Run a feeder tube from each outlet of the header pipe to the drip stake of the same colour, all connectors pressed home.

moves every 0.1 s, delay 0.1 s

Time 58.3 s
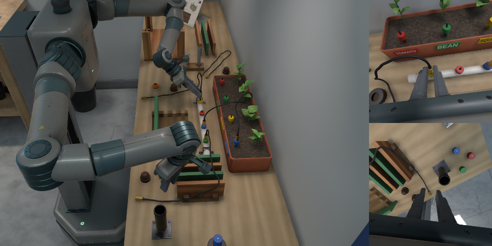C543 R487715408480597516436500423028e417649376 L519746565564577503505499400014e486669644

L500501501
L500504501
L500507501500500499500
L499509501
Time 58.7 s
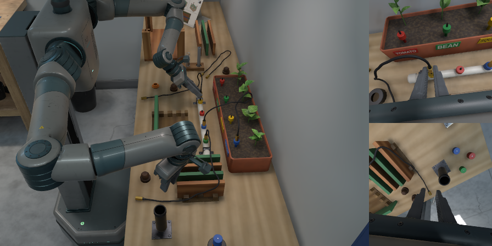C543 R487715408480597516436500423028e417649376 L520747565564577503505499400015e486669644

L499511501
L499511501
L499511501
L499510501
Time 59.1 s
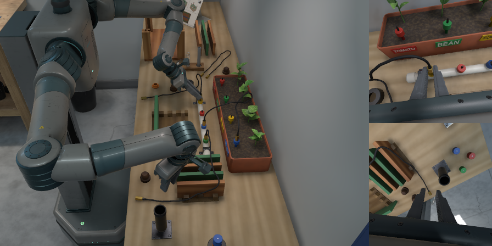C543 R487715408480597516436500423028e417649376 L520750565565576503505499400015e485672643

L498512501
L498513501
L498515501
L498516501
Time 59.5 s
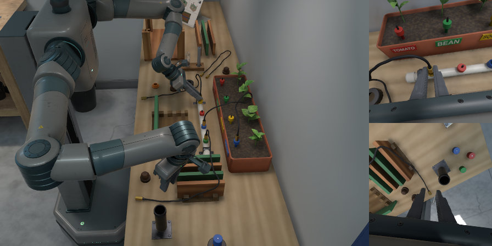C543 R487715408481597516436500423028e418649376 L519751565567574503505499400015e485674643

hold
L498512501
hold
hold
L498508501
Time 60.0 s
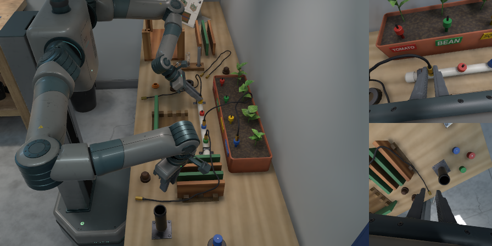C543 R487715408481597516436500423028e418649376 L520752565567574503505500400015e485675643

L498505501
L499501501
L499498501
L499497501
L499497501500500501500
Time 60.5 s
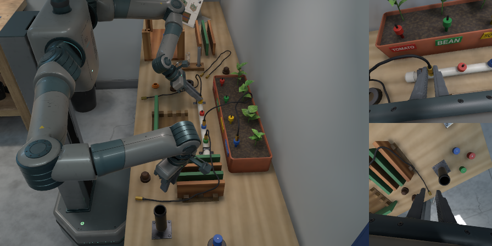C543 R487715408480597516436500423028e418649376 L519752565566575503505500400015e485674643

hold
hold
hold
L499497501500500499513
hold
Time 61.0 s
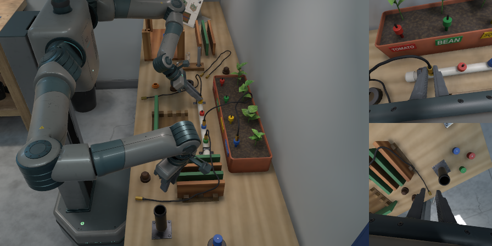C543 R487715407480597516436500423028e417649376 L519752565564576503505500400014e485673643

hold
L499500501500500500500
hold
hold
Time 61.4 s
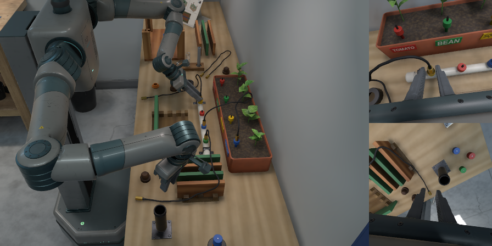C543 R487715408481597516436500423028e417649376 L520751565565576503505500400027e485673643

hold
hold
L494494501
L488488501
L481478501500500501500
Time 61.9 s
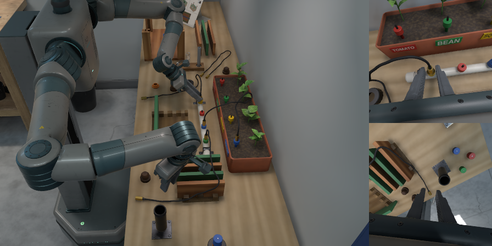C543 R487715408480597516436500423028e417649376 L519751565565576503505500400027e485673643

L475471501500499503500
L471463503499499507500
L467459505499498512500
L466456507499498517500
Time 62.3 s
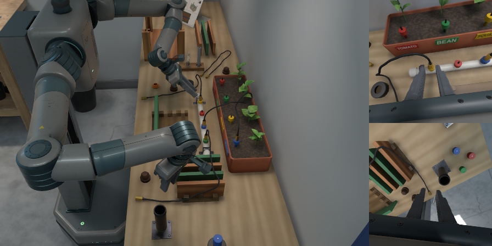C543 R487715408480597516436500423028e417649376 L511742565562579503506500400027e486666645

L465456508499498521500
L464458510499497523500
L462461511498497525500
L458468511497497526500
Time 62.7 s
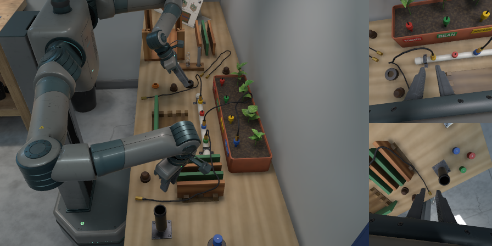C543 R487715408480597516436500423028e417649376 L502730568546589504508500400027e485657648

L455476513497497526500
L451485514497497526500e488488520
L448492515497497526500e487495522
L446497515497496526500
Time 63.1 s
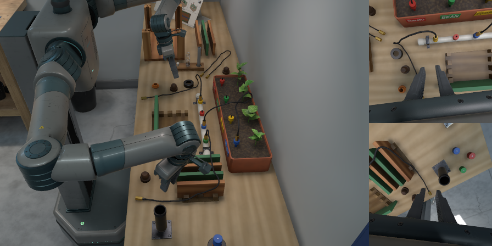C543 R487715408480597516436500423028e417648376 L487721572516599502512500401027e481648656

L446501515496496526500
L448506515496496526500
L451513514496497526500
L456523513496497526500
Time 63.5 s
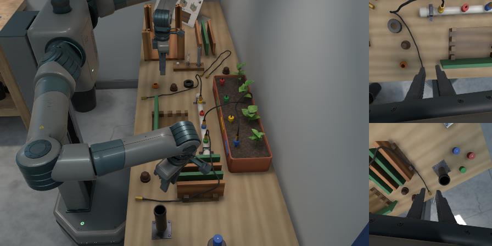C543 R487715407480597516436500423028e417649376 L472721576492600498516500401027e477651662

L460531512496497525500e483536520
L464538511495497525500e482540517
L466542510495497525500e482541515
L469545510495497523500
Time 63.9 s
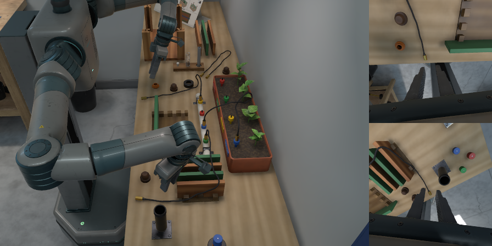C543 R487715408480597516436500423028e417648376 L458731580461592492519500402027e470665670

L473546508496497521500
L478544507497497517500
L483541505497498513500
L489535504
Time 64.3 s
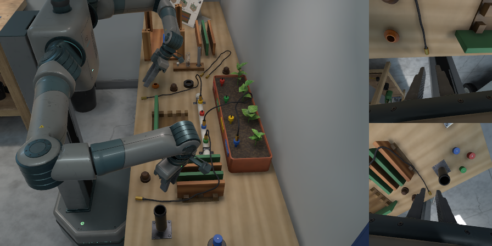C543 R487715408481597516436500423028e417648376 L449746582441580487522500403027e465678672

L493528502499500504500
L497517502
L498508501500500500500
hold
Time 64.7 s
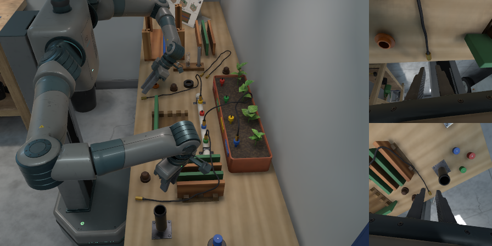C543 R487715408481597516436500423028e417648376 L447754583437576485523500403027e464683671

L499500501
hold
hold
L499504501
L499510501500501500500
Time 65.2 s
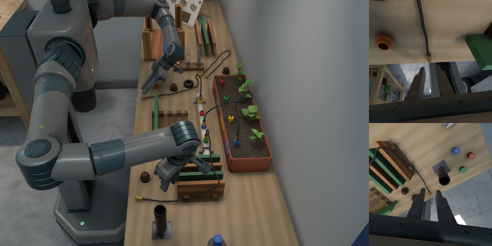C543 R487715408480597516436500423028e417648376 L447755583437577485523500403027e463683671

L499517501e502506495
L499520501500502500500
L499520501
L499518501
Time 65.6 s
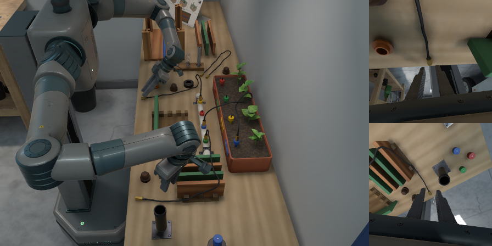C543 R487715408480597516436500423028e417648376 L447759583437576486522500402027e464685670

L499514501
L499511501
L498507501
hold
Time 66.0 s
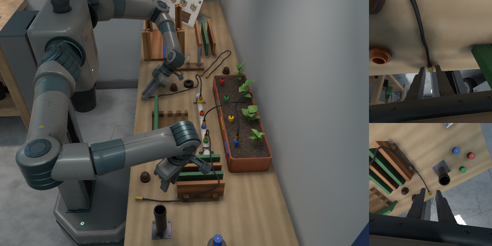C543 R487715408480597516436500423028e417648376 L447765583437576486521500402027e464688669

hold
L499500501500500500472
hold
hold
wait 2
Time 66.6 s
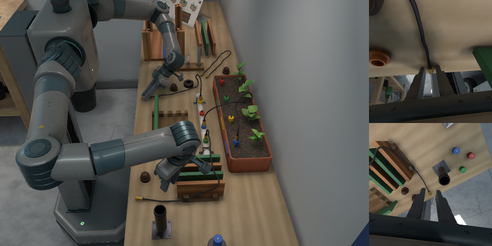C543 R487715408480597516436500423028e417648376 L447765583437576486521500402028e464688669

hold
hold
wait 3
L499493501
L500486500500500499500
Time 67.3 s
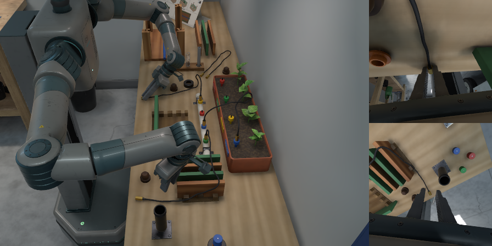C543 R487715408480597516436500423028e417648376 L447765583437576486521500402015e463688669

L503474498500501497500
L507465495501502494500
L514455490502503489500
L520448486502504485500e522462490
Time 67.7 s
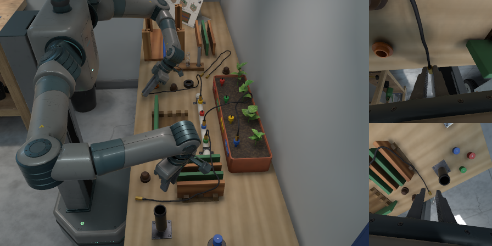C543 R487715408480597516436500423028e417648376 L449757582440579488520500402015e465684669

L525443482503505481500
L529440479503506478500
L531439477503506477500
L533439476503506476500
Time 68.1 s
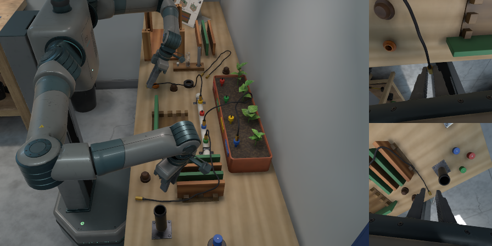C543 R487715407480597516436500423028e417648376 L457740576458590493514500401015e472671665

L534442475503507476500e528444466
L537446473502507475500
L541455470501507475500
L545465467501506475500
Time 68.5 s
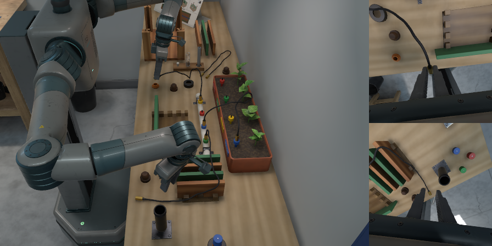C543 R487715408480597516436500423028e417648376 L469721567483599499507500400015e482654655

L550478464501506475500
L554488461500507474500
L557495459499507474500
L559498458499507474500
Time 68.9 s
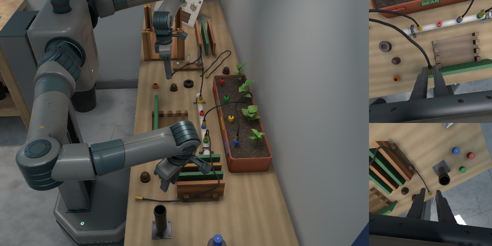C543 R487715408480597516436500423028e417649376 L485714556510599500500500400015e488644642

L559499458498507474500
L559499458498507474500e511500464
L559499457497507474500e509500464
L559499457497507474500e508504465
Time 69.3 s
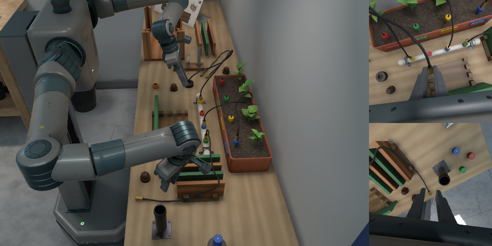C543 R487715408480597516436500423028e417648376 L505714542537593497492500400015e492643629

L558503457496507474500
L556507458496507474500
L551514462496507476500
L545520467496506478500
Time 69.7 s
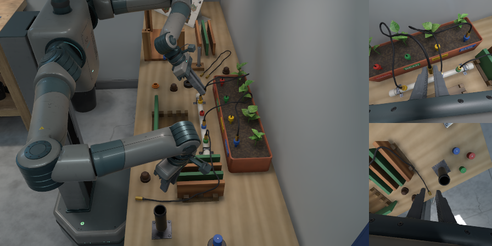C543 R487715407480597516436500423028e417649376 L526716526563577490484500401015e495647616

L535527475496505483500
L526531482497504487500
L517531490
L512528495
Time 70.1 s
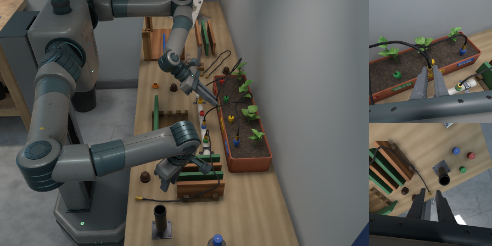C543 R487715408480597516436500423028e417649376 L536725519574565484480500402015e496656611

L512520498
L514514498
L516507497
L518503497
